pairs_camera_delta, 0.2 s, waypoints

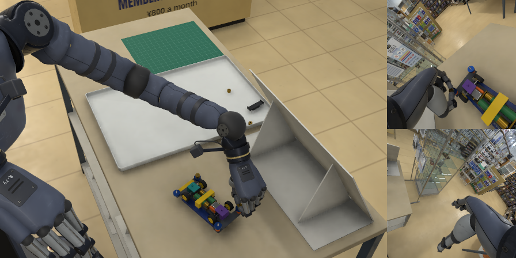R -191 149 623, 0 71 70, 90 30 -30, 96, tips 15 -12 123, 21 106 124, 4 106 125, -13 107 122, -28 104 102. L 120 203 1172, 0 71 70, -40 -64 65, 1, tips 16 -35 107, 19 -57 108, 6 -44 73, -10 -42 64, -22 -40 59. Base. Camera 1010, 0 -71 -70

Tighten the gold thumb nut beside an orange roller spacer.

R: position x=+0 y=+0 z=+0 thumb thumb_x=+0 thumb_y=+0 thumb_z=+0 | L: position x=+1 y=+0 z=+1 rotation rx=+0.1 ry=+0.0 rz=+0.0 grip=-1 thumb thumb_x=-1 thumb_y=-8 thumb_z=-4 index index_x=+2 index_y=+8 index_z=-4 middle middle_x=+0 middle_y=+0 middle_z=-1 ring ring_x=+0 ring_y=+0 ring_z=-1 little little_x=+0 little_y=+0 little_z=+0 | base forward=+0 left=+0 turn_left=+0.0
